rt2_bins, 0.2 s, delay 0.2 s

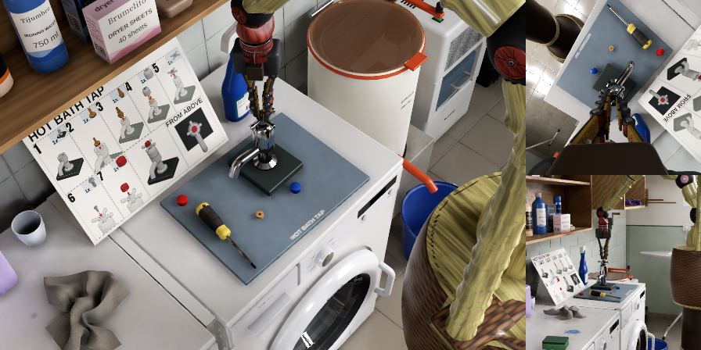R 610 172 223, -1 0 -100, 62 79 -1, 10. Camera -269 647 1296, 54 -28 -79, -52 -85 -5

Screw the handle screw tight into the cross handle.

0 128 128 126 128 128 128 255
